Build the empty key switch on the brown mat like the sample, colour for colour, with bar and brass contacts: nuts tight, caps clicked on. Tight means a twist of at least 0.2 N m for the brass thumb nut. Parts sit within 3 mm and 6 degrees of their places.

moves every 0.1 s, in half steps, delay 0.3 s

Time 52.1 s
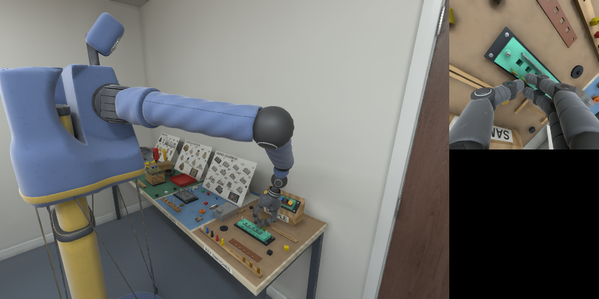C515 R550666496473596512406471517001t500487675i515512678m485509677e534525402

R493474495
R490456485500498500500
R474458454502498499500
R458472423502498499500
R449486407502496499500
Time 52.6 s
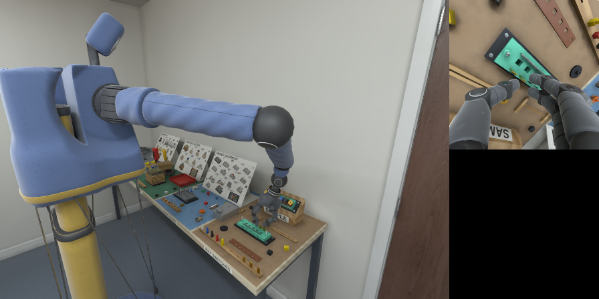C515 R550663495473596512406471517016t500480676i515518678m485518678e533523399

R446494404e449488419
R448498405500498500500
R448498405500498500500
R448500405502496499500
R448502405
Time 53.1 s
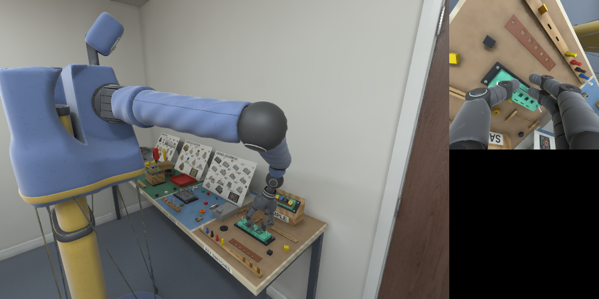C515 R540658475474596512405473514016t500480676i515518678m485518678e522520379

R455524417500498500500e450498445
R464546436500498500500
R480552464500498500500
R494546490
R497526500
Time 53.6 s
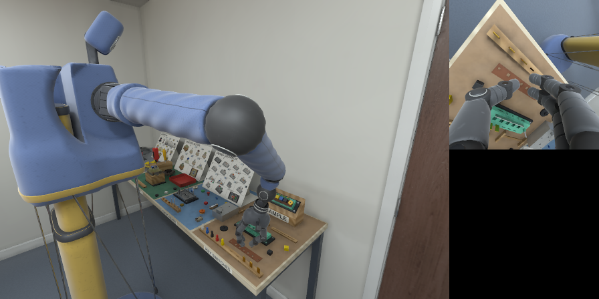C515 R526661450475596513404474511016t500480676i515518678m485518678e505517359

R497504500
hold
hold
hold
hold
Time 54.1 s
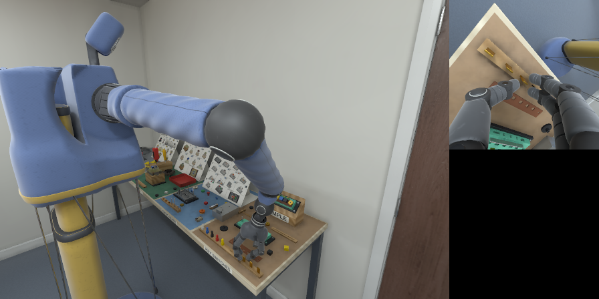C515 R524671445475596512404473511016t500480676i515518678m485518678e506518360

R501498502
hold
hold
hold
Rt500505500i500496500m500495500
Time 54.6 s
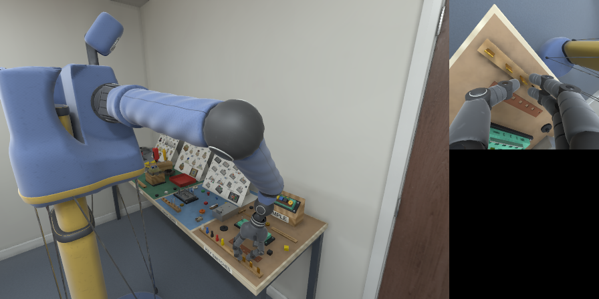C515 R524671445475596512404474511016t500480676i515518678m485518678e506518360

hold
Rt500505500i500495500m500495500
Rt500505500i500495500m500494500
Rt500505500i500495500m500495500
Rt500505500i500495500m500494500
Rt500504500i500495500
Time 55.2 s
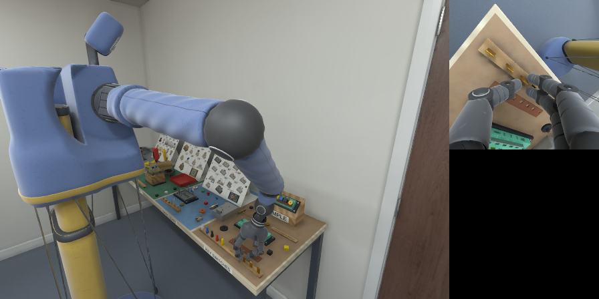C515 R524671445475596512404474511007t500485676i515515678m485514678e506518360

Rt500502499i500498499m500497499
R496488501t500510495i500492496m500492496
R496470501t500517491i500487493m500486493
R499450508499500498500t500520490i500484493m500485493
R503434521496500495500t500518491
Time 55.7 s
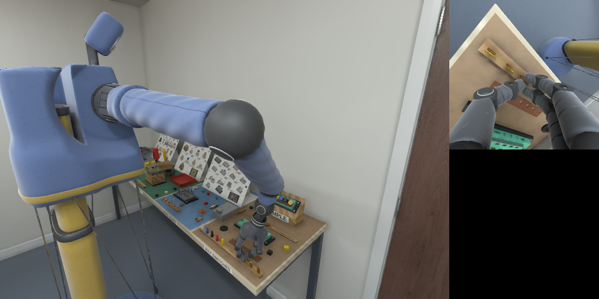C515 R524671445475596512404474511000t500490677i515509678m485507678e506518360

R512436548493500495500t500517491
R521458574493498495500
R531482592492498494500e568510573
R534494598492500494500e575508588
R532496596493500495500e571508592
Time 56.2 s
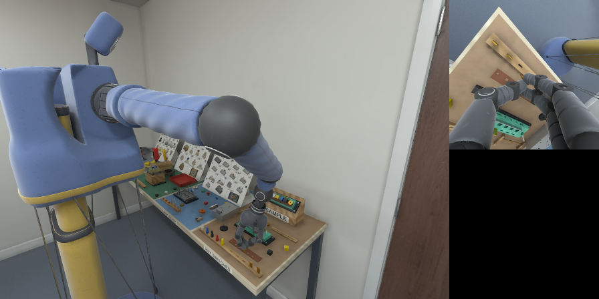C515 R526658450478597510403477511000t500494675i515507677m485503676e505517359

R530496593493500495500e564510590
R528496592492500494500e561510595
R531496595493500492500e556508597
R530498593493500492500
R529506589493500492500
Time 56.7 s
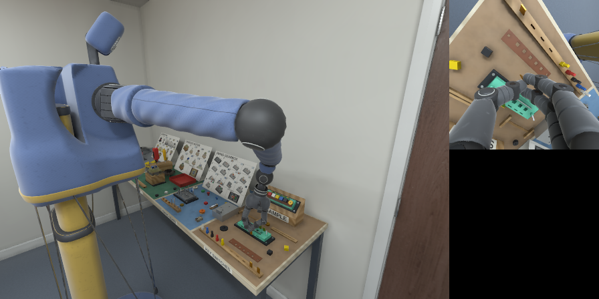C515 R536656476482598503402482512000t500494675i515507677m485503676e523519381

R521514571495500494500
R511526541
R503524516i500484493
R500510503500500497500
R497498500
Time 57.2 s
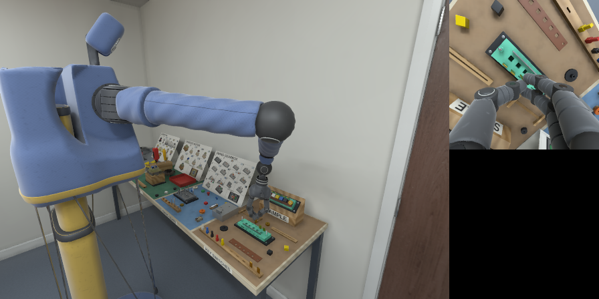C515 R544658500488599497402489513000t500494675i515507677m485503676e537522408

hold
hold
hold
hold
R496498498
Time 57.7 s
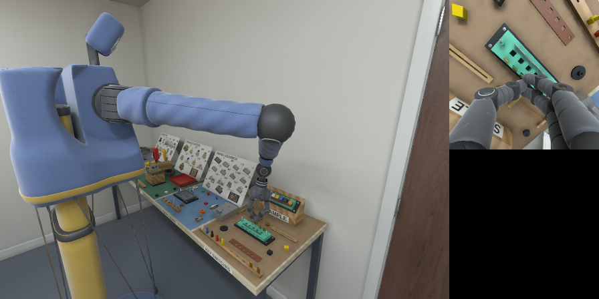C515 R545661502489599497401490513000t500494675i515507677m485503676e538524411

hold
hold
hold
R497504500498506501500
R497510500497510503500
R497512500
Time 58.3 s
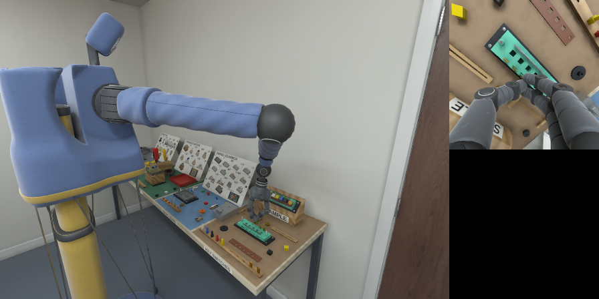C515 R545662502489599497401490513000t500494675i515507677m485503676e538524411

R497510500499502498500
R496504498
R494498500
R497496503
Re502496506
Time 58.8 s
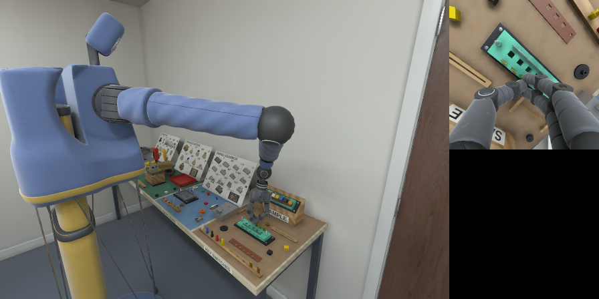C515 R545665502488599495402489518000t500494675i515507677m485503676e538525413

R498498504
R495498504501500502500
R496498498507500505500
R500498494511500509500
R503498492516500513500
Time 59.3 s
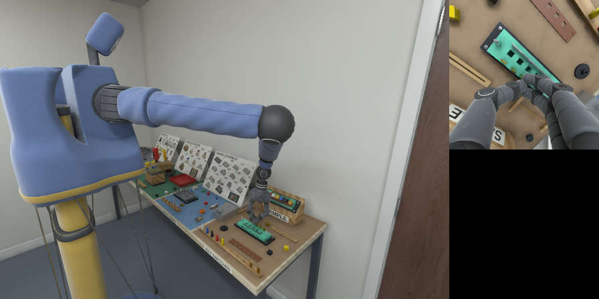C515 R545665502488599496402489518000t500494675i515507677m485503676e538525414

R503500492517500514500
R502502493517500514500
R503502495515500511500
R500500497508500506500t500516492i500484492
hold
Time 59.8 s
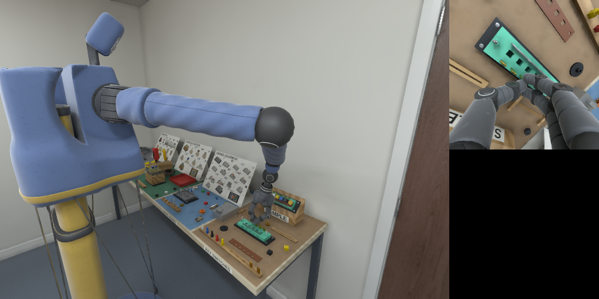C515 R545666501478597507404477516000t500494675i515507677m485503676e536525406

hold
hold
hold
Rt500508496i500492496m500493497
Rt500501500i500499500m500499500
Rt500499500i500501500m500501500
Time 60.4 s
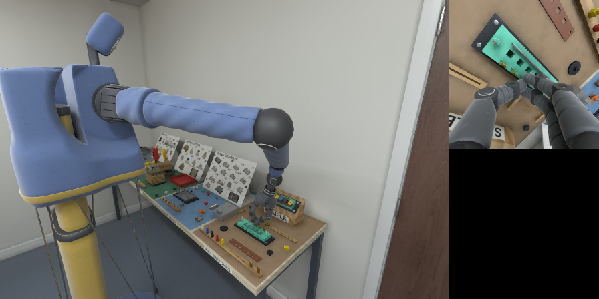C515 R546666501474596512405472515000t500494675i515507677m485503676e534526403

Rt500498500i500503500m500503500
Rt500496499i500504499m500504499
Rt500491500i500508500m500510500
Rt500488501i500510500m500511501
Ri500507501m500509502
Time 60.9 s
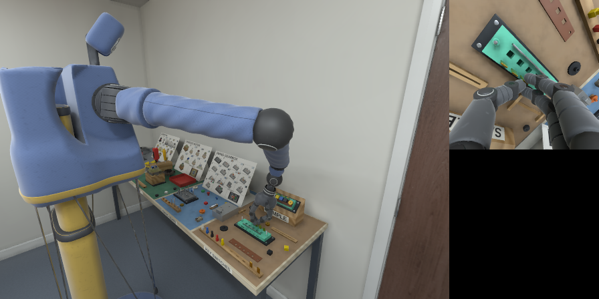C515 R546666501474596512405472515000t500492675i515509678m485505677e534526403

Rt500496501m500505501
Rm500503501
R497484497m500502500
R498464494
R491456474
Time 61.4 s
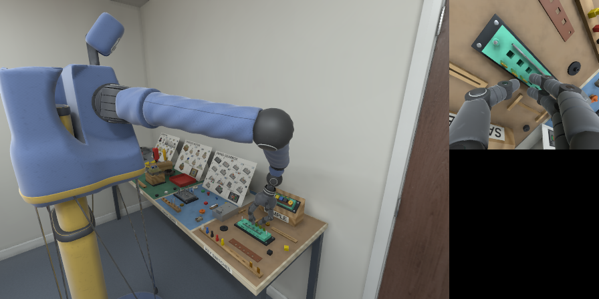C515 R546666501474596512405472515015t500480676i515519678m485517678e534526403

R481464438
R474480409500498500500
R472490403e455484420
R472496400500498500500e453484424
R475496403502498499500
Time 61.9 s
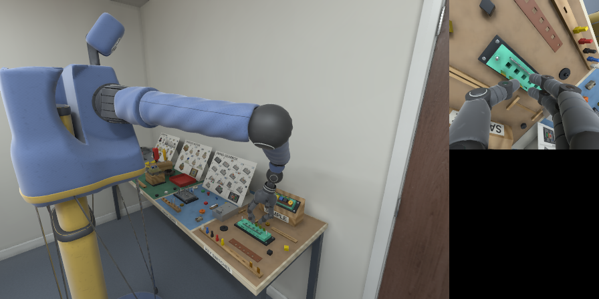C515 R544659491474596512405473515016t500480676i515519678m485518678e530523394

R474498402500498500500
R472498400500498500500
R471498401
R472500400499498498500
R474514409
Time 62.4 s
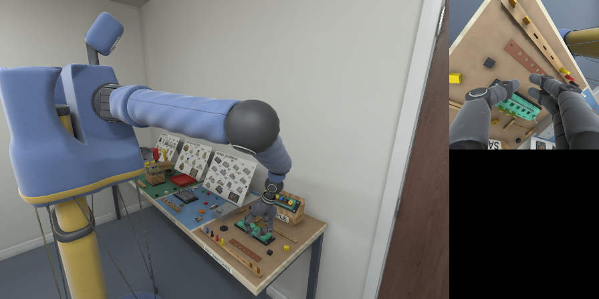C515 R537658463475596513404473512016t500480676i515519678m485518678e516519372

R479538426500498500500
R487550454
R493550480
R497536497
hold
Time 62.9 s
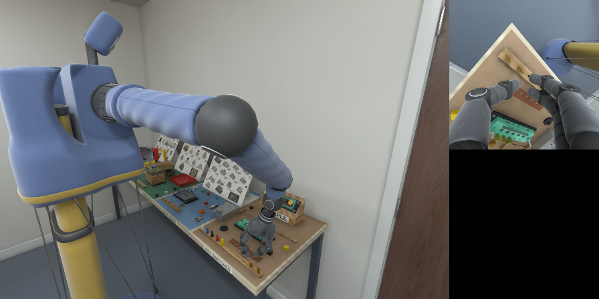C515 R531664439475596513404474511016t500480676i515519678m485518678e502516356

R496498498
hold
hold
Rt500505500i500495500m500495500
hold
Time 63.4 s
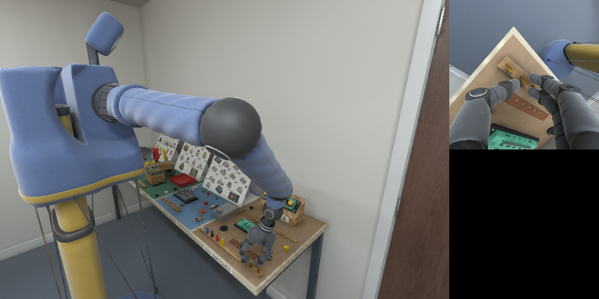C515 R531671437475596512404474511016t500480676i515519678m485518678e504517358

Rt500505500i500495500
Rt500505500i500495500m500495500
Rt500505500i500495500m500495500
Rt500505500i500495500m500495500
Rt500504500i500495500m500495500
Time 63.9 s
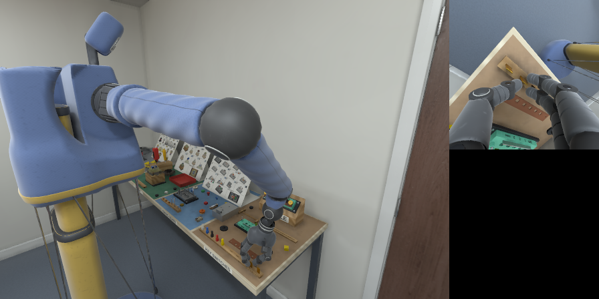C515 R531671437475596512404474511006t500485676i515514678m485514678e504517358

Rt500505498i500496498m500496498
R498488501t500512494i500490496m500491496
R497472503t500519489i500485492m500487493
R498452510499500498500t500518490i500484493m500487494
R500432521496500495500
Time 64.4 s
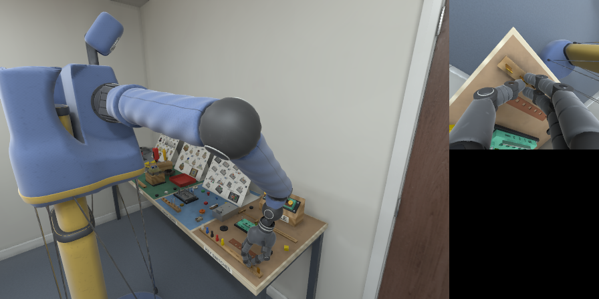C515 R531671437475596512404474511000t500491676i515508678m485507677e504517358

R502436546495500494500
R506458574495500497500i500485493
R511478593495500497500m500489495
R515492600493500495500
R512496600493500495500t500516492e569510578
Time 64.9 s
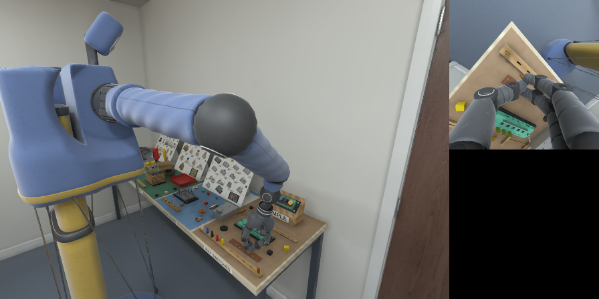C515 R531657445479597510403477512000t500494674i515507677m485504676e502516356

R508498596493500495500
R510492607495500494500
R512494606493500495500
R509498597493500495500i500484492
R509498597495500494500
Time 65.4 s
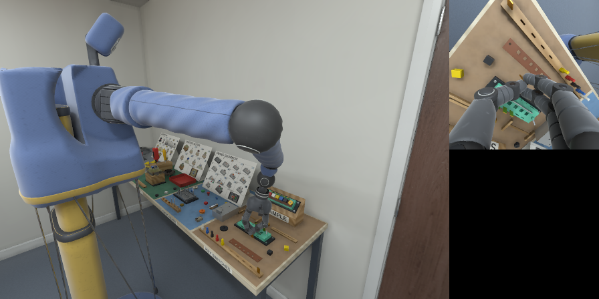C515 R536656474483598504402483513000t500494675i515507677m485504676e522519380

R511500596495500494500
R510504592495500494500
R505514570496500495500e531508579
R501526541497500497500
R499522517
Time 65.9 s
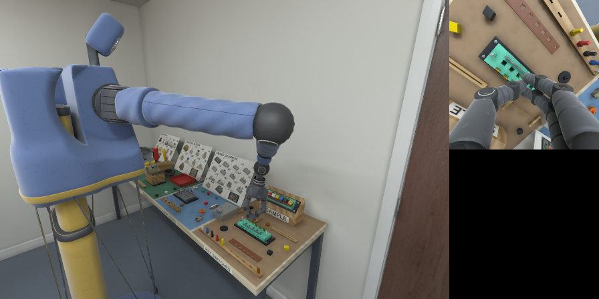C515 R539656499487599499402487514000t500494675i515507677m485504676e534522401

R498510504
hold
hold
hold
hold
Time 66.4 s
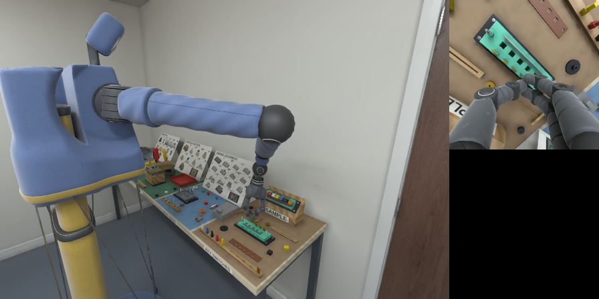C515 R540662507488599497402489514000t500494675i515507677m485504676e539525415

hold
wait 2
R498502501497504500500
R498510501494508502500
R497514503
R498510501498502501500
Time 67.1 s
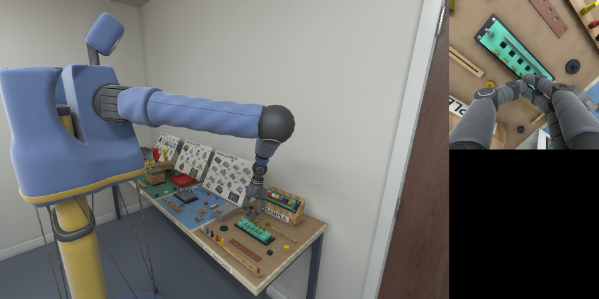C515 R540662507489599497402489514000t500494675i515507677m485504676e539525415

R496504498
hold
R496498501
R498498504
R498498504
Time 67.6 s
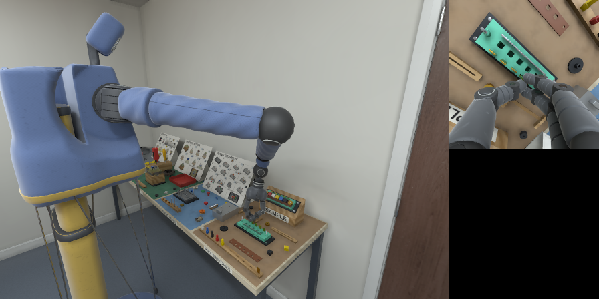C515 R541665507487599495402488518000t500494675i515507677m485504676e539526418

R494498502
R496498498507500505500
R499498496512500511500
R503500492516500513500
R505500490517500514500
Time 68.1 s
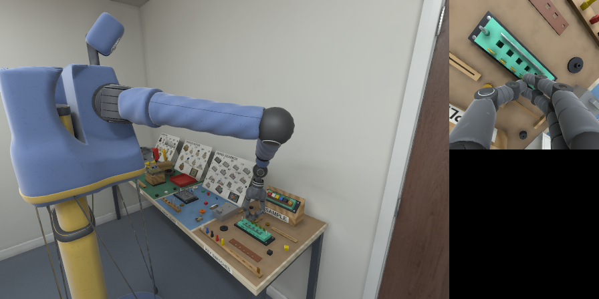C515 R540665508486599495402487518000t500494675i515507677m485504676e540527418

R503502492517500514500
R503502495515500511500
hold
R499498498
hold
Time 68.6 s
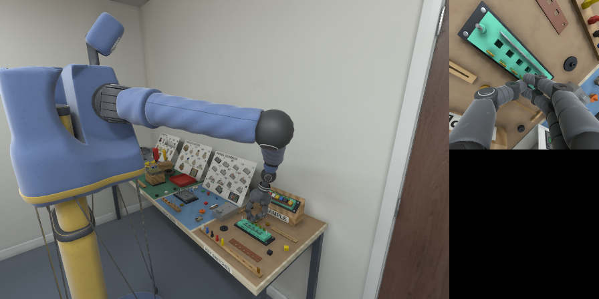C515 R541666506474596509405473515000t500494675i515507677m485504676e536527409

hold
hold
hold
hold
hold
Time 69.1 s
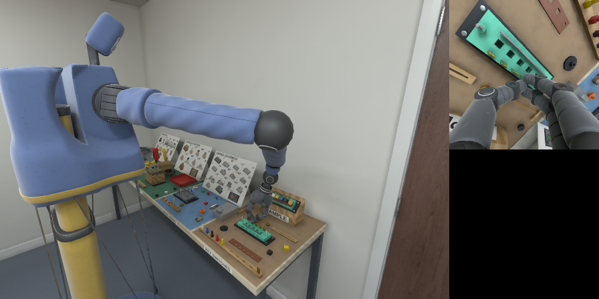C515 R542666506473596511405471514000t500494675i515507677m485504676e535528407

Ri500483491
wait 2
Rt500508496i500491496m500494497
Rt500501500i500500501m500499500
Rt500499500i500502500m500502500
Rt500498500i500503500m500503500
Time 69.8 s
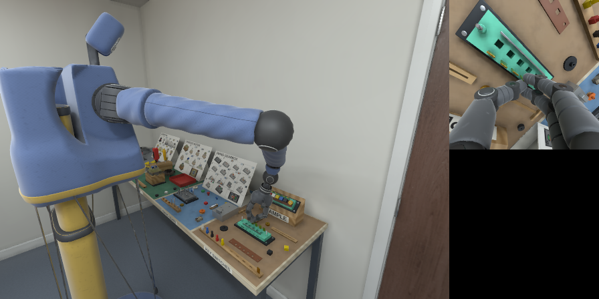C515 R542666506473596511405471514000t500494675i515507677m485504676e535528407

Rt500496499i500503499m500504499
Rt500491500i500508499m500509500
Rt500488501i500510500m500510501
Rt500491502i500507501m500509502
Rt500496501
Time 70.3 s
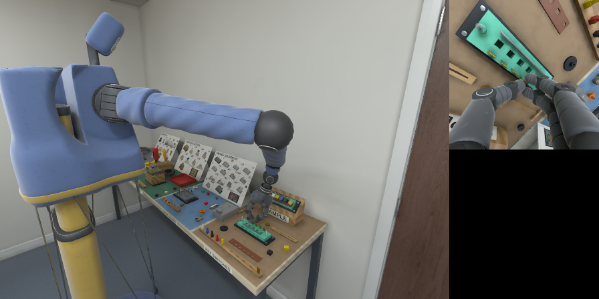C515 R542666506473596511405471514000t500490675i515511677m485507676e535528407

hold
R497484497m500502501
R496464493
R494456471
R491464437
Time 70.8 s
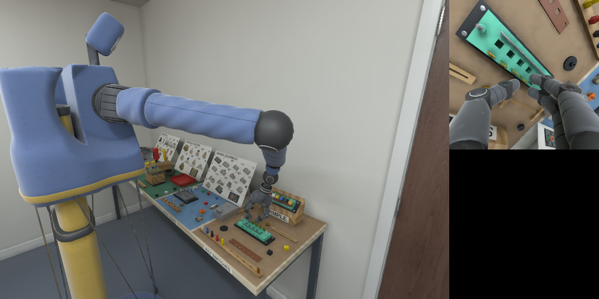C515 R542666505473596511405471514015t500480676i515519678m485517677e535528407

R491478410
R492490399502498499500e461484423
R491496397e458484423
R492498399e457486429
R492498399500498500500
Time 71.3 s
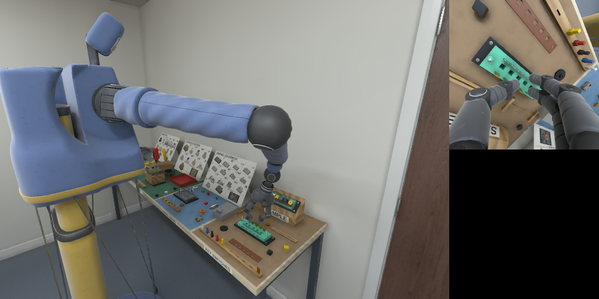C515 R541658490473596512405472514016t500480676i515519678m485518678e530524393

R491494400502498499500
R489498398
R491496397499498498500
R491498400
R491500397500498500500
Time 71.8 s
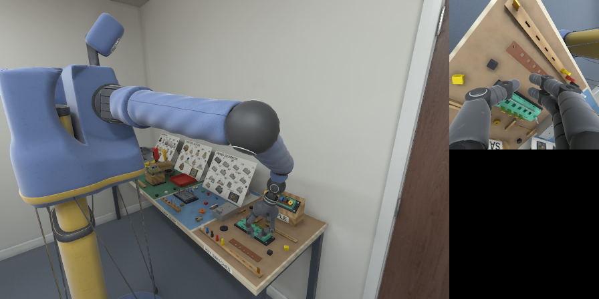C515 R539658462474596513405473512016t500480676i515519678m485518678e516519371

R493514409502498499500
R493538424500498497500
R494552453
R497550479
R499534496
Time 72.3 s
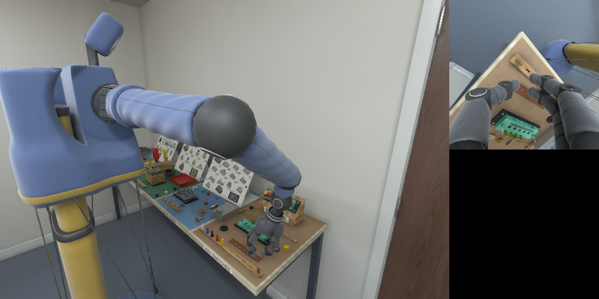C515 R538661435475596513404473510016t500480676i515519678m485518678e501516355

R497512500
hold
hold
hold
hold
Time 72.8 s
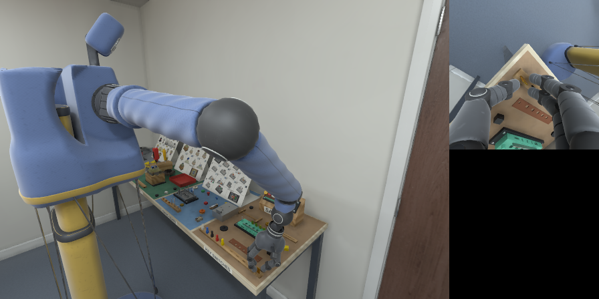C515 R537671430475596512404474510016t500480676i515519678m485518678e502517356

hold
R500498503
hold
R497496503
hold
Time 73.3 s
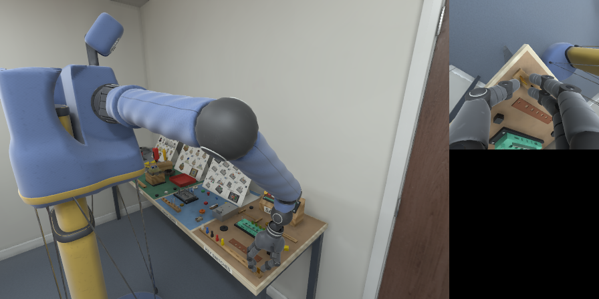C515 R537671430475596512404474510016t500480676i515519678m485518678e502517356

hold
Rt500503500i500496500m500496500
Rt500504500i500495500m500495500
Ri500495500m500495500
Rt500504500i500495500m500495500
Rt500504500i500495500m500495500
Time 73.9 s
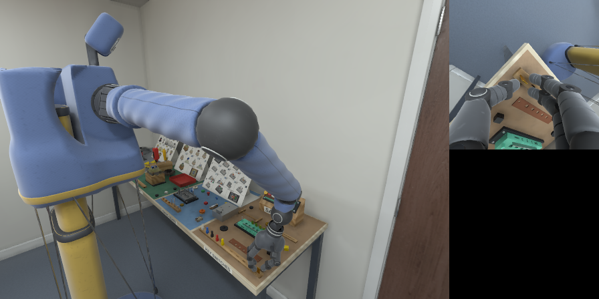C515 R537671430475596512404474510014t500481676i515518678m485518678e502517356

Rt500504500i500495500m500495500
Rt500504500i500495500m500495500
Rt500504501i500496500
R497494500t500500501i500499500m500499500
R497480500t500507496i500493497m500494497
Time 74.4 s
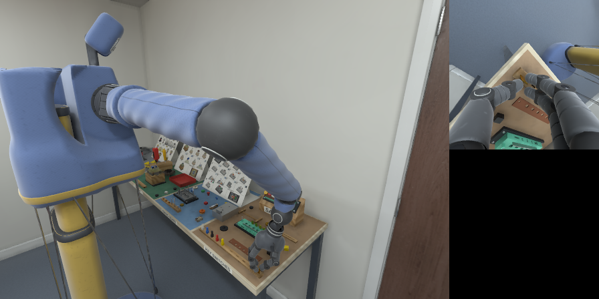C515 R537671430475596512404474510001t500487676i515510678m485510678e502517356

R497462503t500515492i500487494m500488494
R496442514497500497500t500520489i500484492m500484492
R495432534496500495500t500517491
R495446562495500497500t500517491i500484492
R497468589495500497500
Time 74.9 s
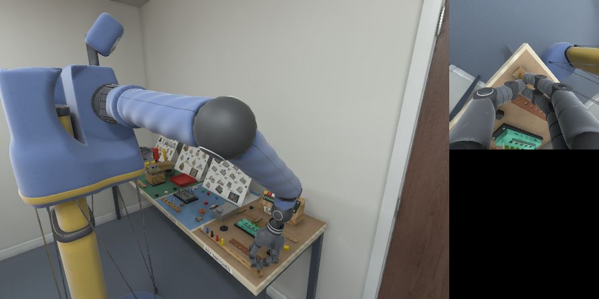C515 R538667430475596512404474510000t500492675i515507678m485504676e501517355

R498486602495500497500
R496496603495500497500e564512566
R495498602495500497500e564508572
R496496600496500495500
R494496597496500495500
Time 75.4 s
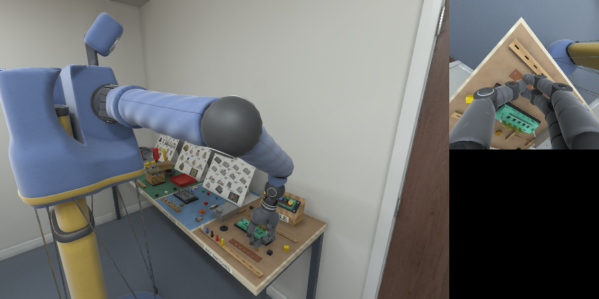C515 R537655449480598508403479511000t500493675i515506677m485502676e506517360

R494496600496500495500
R495498602495500494500
R495498602495500494500
R495496599496500495500e549508595
R494496597495500497500
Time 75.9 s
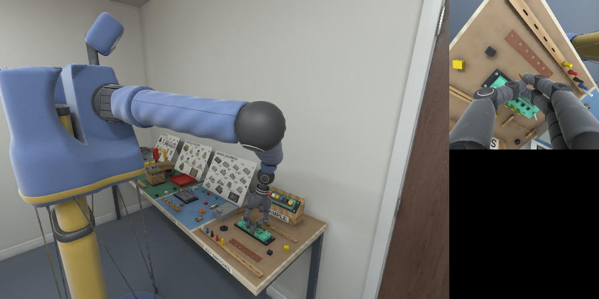C515 R537656476483599504402483512000t500493675i515506677m485502676e523520381

R495502596496500495500
R498510586496500495500
R497518558496500495500
R496524530
R495518510
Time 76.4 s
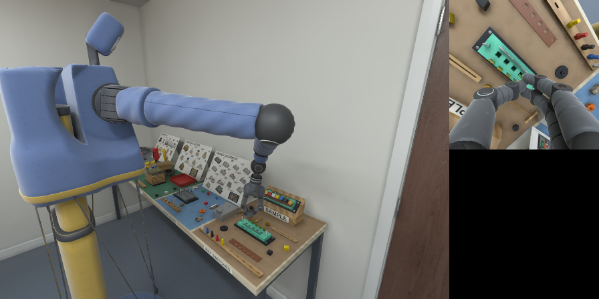C515 R536656504487599499402488513000t500493675i515506677m485502676e537524408

hold
hold
R497496500i500484492
hold
hold
